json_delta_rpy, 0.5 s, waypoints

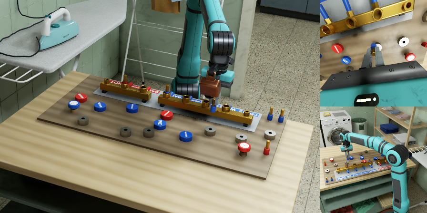R 618 383 129, 0 0 -100, -14 99 0, 10. Base. Camera 2171 1005 1004, -77 -42 -48, -50 86 6

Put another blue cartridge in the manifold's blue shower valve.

{"arm": {"position": {"x": -70.8, "y": -59.8, "z": 12.2}, "rotation": {"roll": -0.3, "pitch": 0.2, "yaw": 0.8}, "grip": 0.00}, "base": {"forward": -0.1, "left": -0.2, "turn_left": 0.0}}
